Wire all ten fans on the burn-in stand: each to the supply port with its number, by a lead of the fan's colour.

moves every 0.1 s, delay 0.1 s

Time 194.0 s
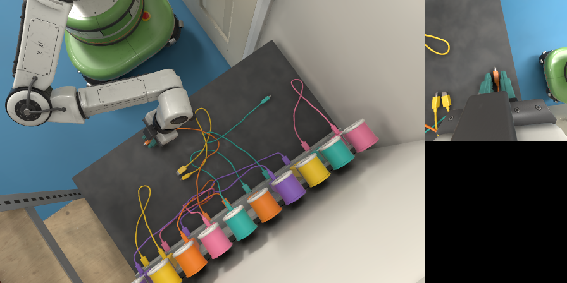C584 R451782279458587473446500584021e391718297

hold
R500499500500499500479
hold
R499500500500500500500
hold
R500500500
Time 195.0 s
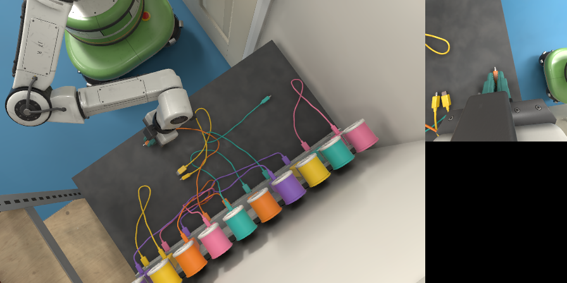C584 R451782279458587472445500584009e391718297

R509479500500496500500e505490492
R517475497500491500500e510488489
R523483492500485500500e514486487
R526490488500482500500e515485486
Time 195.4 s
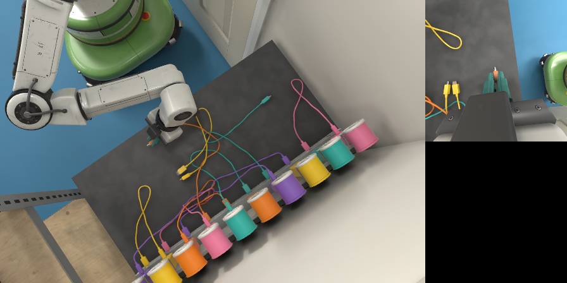C584 R456775278461587469437500578009e393715294

R526492487500481500500e515484486
R527491487500481500500e514483487
R527491488500480500500
R527492488500480500500
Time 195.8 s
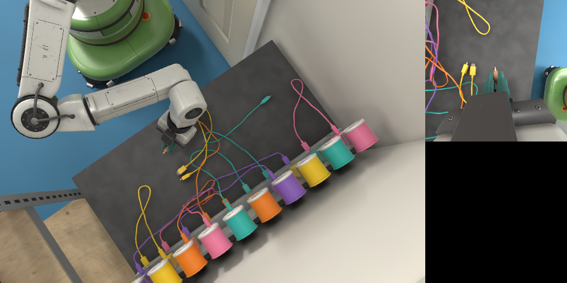C584 R468771273471586459418500557009e400708288

R527492488500481500500
R527491488500481499500e510484492
R527492488500481499500e509483492
R527492489500481500500e509485493
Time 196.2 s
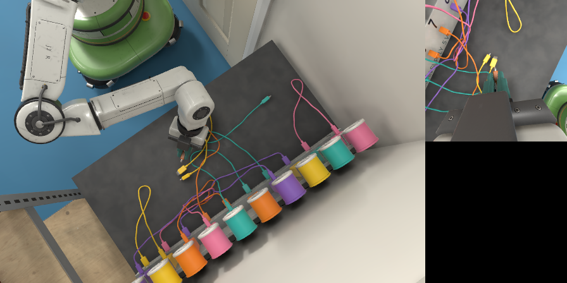C584 R478768268483587453406500534009e405702284

R527492489500480500500e509485494
R527491489500480499500e507485495
R527491489500481499500e507485495
R527492489500481500500
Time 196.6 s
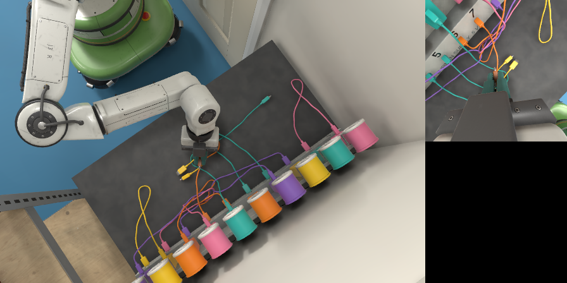C584 R490765263497587450400500505009e409695281

R527492489500481500500
R527491489500481499500
R527491489500481499500e506488497
R527492490500480500500e510484496
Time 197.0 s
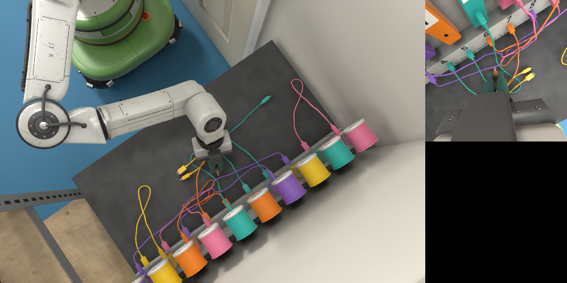C584 R503761258513587452404500473009e412690280

R527492490500480500500
R525492491500482500500
R521493493500485499500
R514495495500490499500
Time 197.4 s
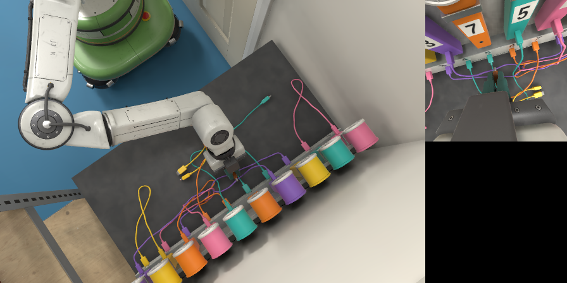C584 R515758254526587457415500448009e416684278

R506497497
R502499499500499500500
R500500500
hold
hold
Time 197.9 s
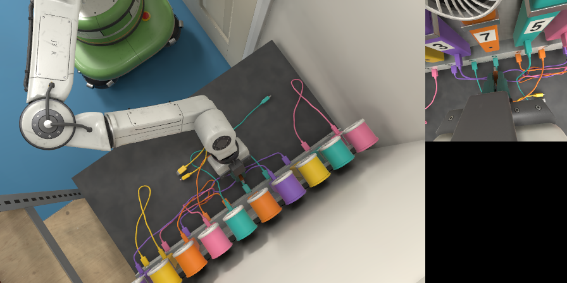C584 R517757253529586459418500442009e418683278

hold
R499500501
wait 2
R500500500
hold
R501499498
R507493489
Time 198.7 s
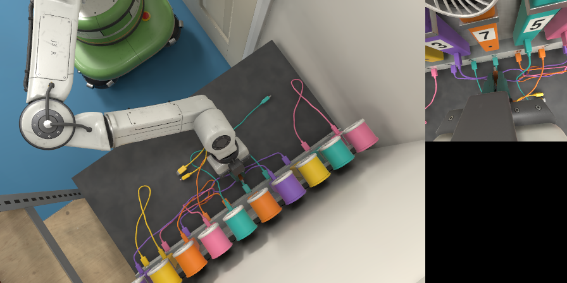C584 R517757253529587459418500442009e417683278

R514487481e514488498
R515488481e515488498
R511493485e514493498
R508497488
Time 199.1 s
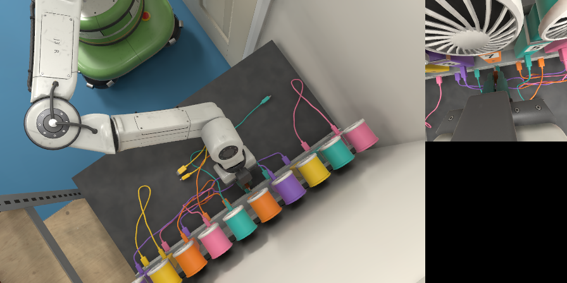C584 R521753247529587459418500442009e422679277

R507497490
R507500489499500500500
R508499489
R507499490
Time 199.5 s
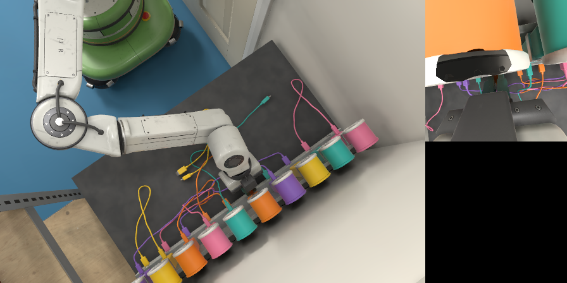C584 R524753243528587460418500443009e426678277

hold
hold
R501500497
R498500502
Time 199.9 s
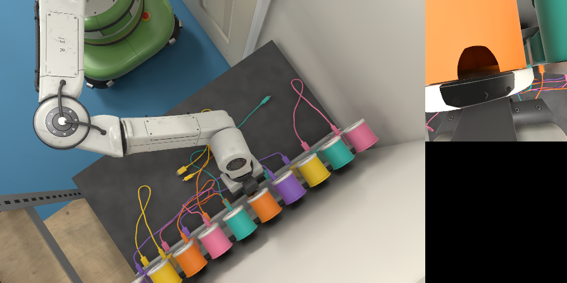C584 R524753243527588461418500443009e427678277

R498500503
R498499503
hold
hold
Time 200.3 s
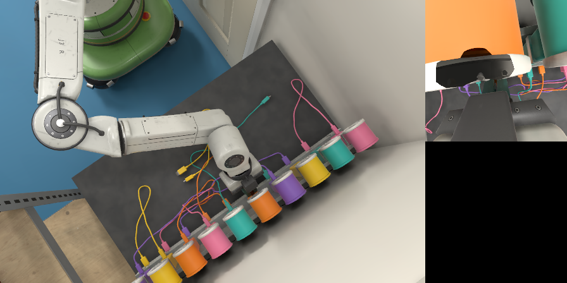C584 R524753243529586459418500443009e425679277

hold
hold
hold
hold
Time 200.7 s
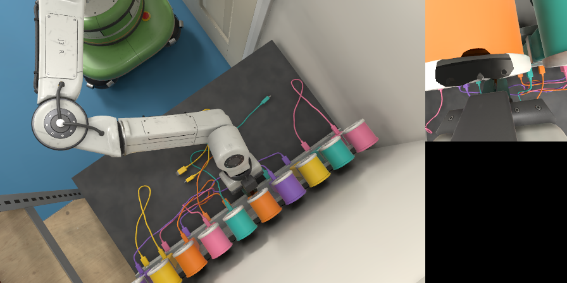C584 R524753243529586459418500443009e425680277

hold
hold
R498499503500500500511
hold
hold
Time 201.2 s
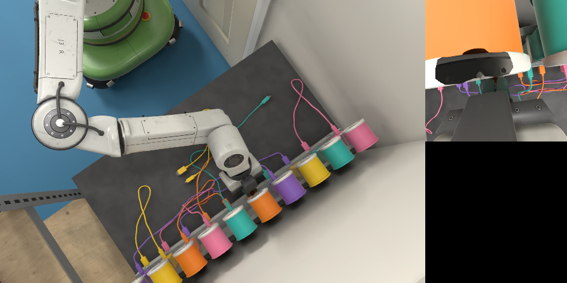C584 R524753243529586458418500443009e425680277

hold
hold
hold
R496494504501501500500
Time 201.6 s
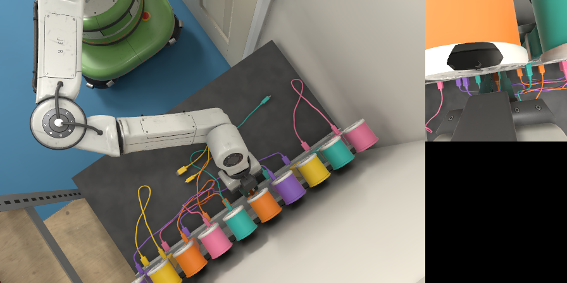C584 R524753243529586459418500443020e424680277

R490482509500503500500
R486480510500508500500e491485500
R483491505500514500500e496492499
R483500501500518500500
